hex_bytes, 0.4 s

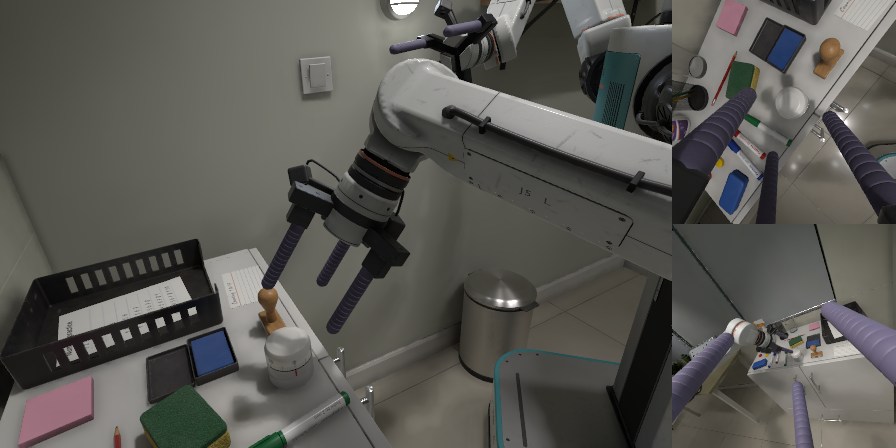R 150 34 720, -74 7 -67, -65 -33 69, 116. L -52 274 395, -53 85 -5, 27 22 94, 90. Camera 407, -3 42 91, 100 7 0

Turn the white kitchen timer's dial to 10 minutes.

8017FF80080080080000083885899981E70083F396
